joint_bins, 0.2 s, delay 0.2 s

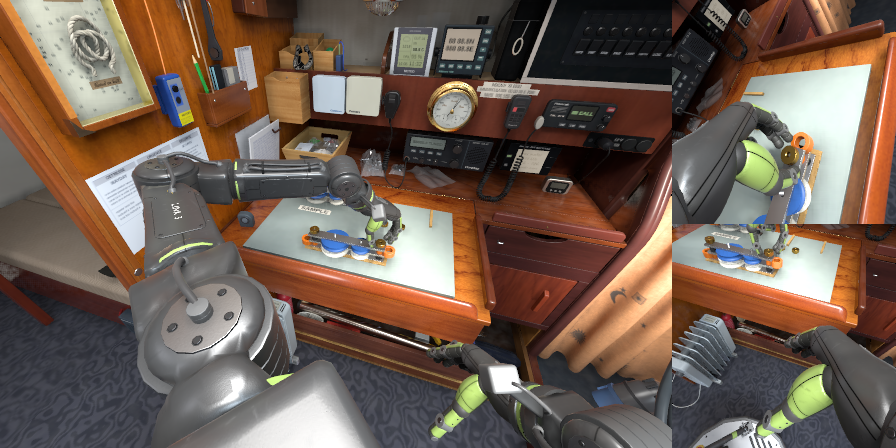R joints 25 -7 -44 120 -146 102 -144, 282 141 64, -42 30 -86, 73 67 -12, 96, tips 15 -12 123, 21 106 124, 4 106 125, -13 107 122, -28 104 102. L joints 93 96 -98 114 76 -50 19, 412 446 74, 0 0 -100, -100 7 0, 31, tips 15 -24 124, 24 -70 125, 6 -70 125, -10 -41 63, -21 -39 59. Torso joints 341. Base. Head 59 38. Camera 64 78 521, 40 67 -62, 86 -51 0

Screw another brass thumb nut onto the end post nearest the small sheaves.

127 129 128 128 128 126 127 255 128 128 128 128 128 128 128 128 128 128 128 128 128 128 128 123 111 129 137 95 81 218 79 128 126 128 128 129 128 128 130 128 128 128 129 128 128 128 130 128 128 128 128 128
